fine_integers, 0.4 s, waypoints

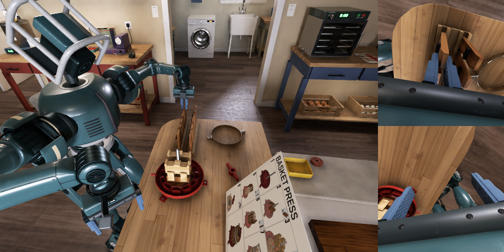R 385 -272 1003, 1 1 -100, -57 -82 -1, 106. L 278 412 929, 0 0 -100, 96 27 0, 11. Base. Camera 665 -440 1504, -31 73 -61, 93 38 -2
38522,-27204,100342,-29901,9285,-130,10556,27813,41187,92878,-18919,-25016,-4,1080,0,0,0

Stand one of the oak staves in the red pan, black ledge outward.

38494,-27203,100330,-29901,9284,-132,10556,25723,40120,96320,-19059,-24964,-107,9,-19,-1,0
